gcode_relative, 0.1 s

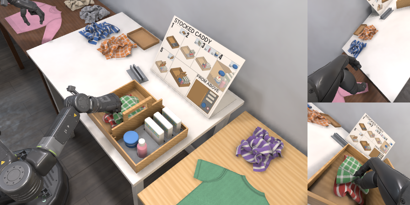R 525 -379 922, 23 1 -97, 97 0 23, 0, tips 13 38 125, 24 48 125, 6 52 126, -10 43 56, -22 42 51. L 499 335 1002, 0 0 -100, -94 34 0, 48, tips 15 -15 124, 24 -78 125, 6 -78 125, -10 -40 66, -22 -39 60. Base. Camera 200 -1038 1805, 41 51 -76, 78 -63 1

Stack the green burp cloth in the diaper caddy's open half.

T1 G91 G1 X-5.7 Y0.2 Z-4.4 A0.1 B-0.9 C0.0 S0.0
